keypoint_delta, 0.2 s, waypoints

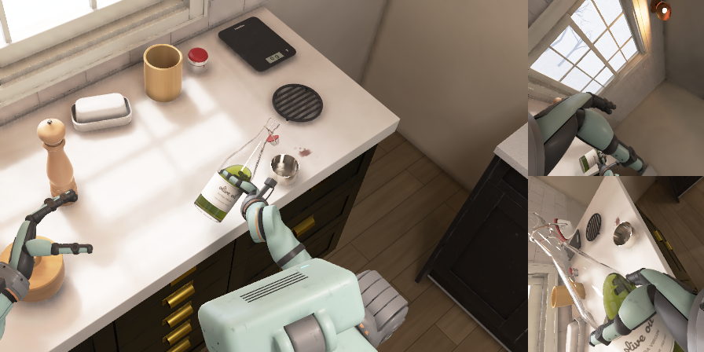R 74 1240 954, -70 -2 71, 44 77 46, 80, tips 12 -8 103, 17 89 104, 3 80 106. L -183 846 540, 91 -8 40, 40 3 -91, 81, tips 13 10 103, 18 -89 104, 3 -89 105. Camera 1376, 10 79 61, 99 -12 0

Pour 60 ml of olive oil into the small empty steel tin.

R491514503543503548512501500t502520502i499476504m501483499 L499500499500500500500500500
